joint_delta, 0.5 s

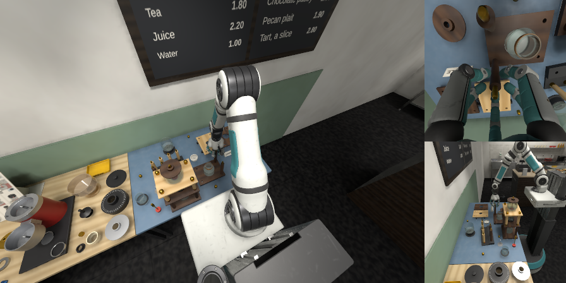R joints 13 36 120 0 25 -42, 493 -97 161, 0 0 -100, 87 49 0, 38, tips 0 -27 147, 25 -8 146, 15 21 147, -16 22 147, -25 -8 146. Torso joints 852. Base. Head -25 52. Camera 11 154 972, 56 -26 -79, -42 -91 0

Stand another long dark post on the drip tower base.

R495430514499555501501t500500500i500500500m500500499r500500500l500500500 B500500500
